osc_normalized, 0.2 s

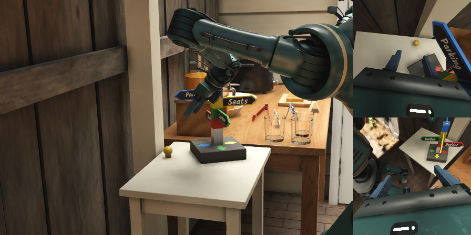R 341 -191 342, -1 79 -61, 100 2 0, 110. L 530 227 180, 55 30 -78, 48 -88 0, 55. Base. Camera -693 1108 529, 81 -54 -24, -56 -82 -3

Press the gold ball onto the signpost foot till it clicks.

[0.000, 0.000, 0.000, 0.000, 0.000, 0.000, -1.00, 0.084, 0.060, -0.167, 0.007, -0.012, -0.224, -0.01, 0.000, 0.000, 0.000]
